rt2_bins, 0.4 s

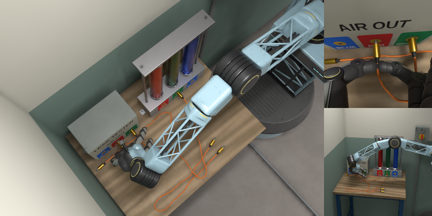R 955 -153 44, -2 -57 -82, -99 11 -5, 0, tips 0 -14 158, 30 114 166, 0 9 160, -30 113 167. Base. Camera 993 132 1448, -19 -22 -96, -76 65 0

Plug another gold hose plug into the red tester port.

0 127 120 128 128 128 128 255 128 129 128 128 127 128 128 126 127 128 125 130 128 128 128
